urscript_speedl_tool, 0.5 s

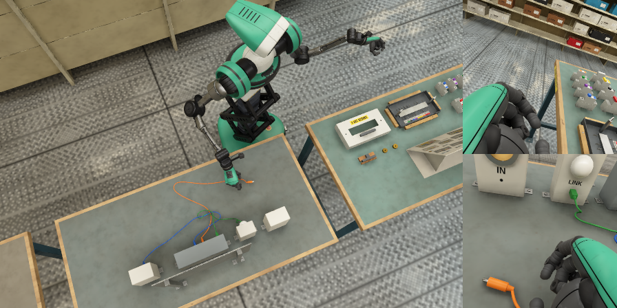R 37 1921 589, 42 91 3, 6 0 -100, 13, tips 17 27 106, 18 67 107, 6 43 75, -10 40 66, -21 39 60. L 850 1694 1293, 58 57 -57, -71 2 -70, 6, tips 18 -32 106, 18 -62 108, 6 -43 74, -10 -40 66, -22 -39 60. Base. Camera 1948, -1 93 37, 100 1 0

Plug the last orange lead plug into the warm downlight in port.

speedl(in_tool([0.062, 0.000, 0.060, 0.05, 0.00, -0.11]), a=5) # right
rq_move(220) # right
set_thumb([0.000, 0.000, 0.000]) # right
set_index([0.000, 0.000, 0.000]) # right
set_middle([0.000, 0.000, 0.000]) # right
set_ring([0.000, 0.000, 0.000]) # right
set_little([0.000, 0.000, 0.000]) # right
speedl(in_tool([0.000, 0.000, 0.000, 0.00, 0.00, 0.00]), a=5) # left
rq_move(238) # left
set_thumb([0.000, 0.000, 0.000]) # left
set_index([0.000, 0.000, 0.000]) # left
set_middle([0.000, 0.000, 0.000]) # left
set_ring([0.000, 0.000, 0.000]) # left
set_little([0.000, 0.000, 0.000]) # left
set_base([0.000, 0.000, 0.000])
